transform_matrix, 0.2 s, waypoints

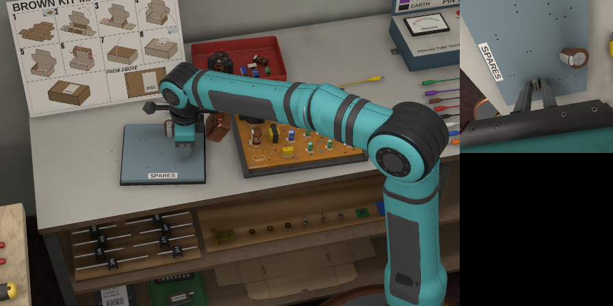R 515 466 833, 0 0 -100, 99 -13 0, 20. Camera -687 559 2287, 62 -10 -77, -16 -99 1
matrix: 0.130 0.991 0.000 0.515 0.991 -0.130 0.002 0.466 0.002 0.000 -1.000 0.833; gripper: 0.020

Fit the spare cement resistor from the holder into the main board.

matrix: 0.131 0.991 0.000 0.515 0.991 -0.131 0.002 0.466 0.002 0.000 -1.000 0.834; gripper: 0.000
